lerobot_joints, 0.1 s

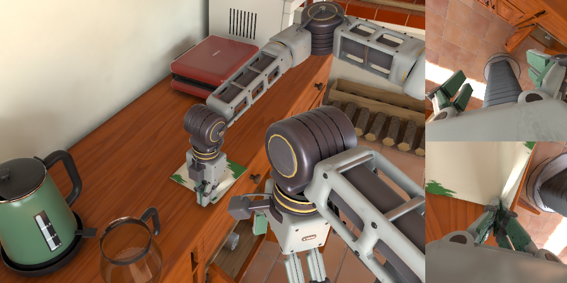R joints 101 70 -116 102 -90 74 -7, 537 -410 20, 0 -1 -100, -62 78 0, 2. L joints 105 16 -89 92 -76 94 -104, 505 -56 244, 0 0 -100, 0 -100 0, 112. Torso joints 357. Camera 684 208 732, -20 -74 -64, -97 25 0
{"right_j1.pos": 100.6, "right_j2.pos": 70.2, "right_j3.pos": -115.5, "right_j4.pos": 102.2, "right_j5.pos": -90.2, "right_j6.pos": 74.2, "right_j7.pos": -7.3, "right_grip.pos": 1, "left_j1.pos": 104.6, "left_j2.pos": 16.5, "left_j3.pos": -89.1, "left_j4.pos": 92.2, "left_j5.pos": -75.9, "left_j6.pos": 94.5, "left_j7.pos": -103.6, "left_grip.pos": 100, "t1.pos": 357.3}

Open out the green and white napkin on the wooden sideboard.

{"right_j1.pos": 100.6, "right_j2.pos": 70.2, "right_j3.pos": -115.5, "right_j4.pos": 102.2, "right_j5.pos": -90.2, "right_j6.pos": 74.2, "right_j7.pos": -7.3, "right_grip.pos": 0, "left_j1.pos": 104.6, "left_j2.pos": 16.5, "left_j3.pos": -89.1, "left_j4.pos": 92.2, "left_j5.pos": -75.9, "left_j6.pos": 94.4, "left_j7.pos": -103.6, "left_grip.pos": 100, "t1.pos": 357.3}
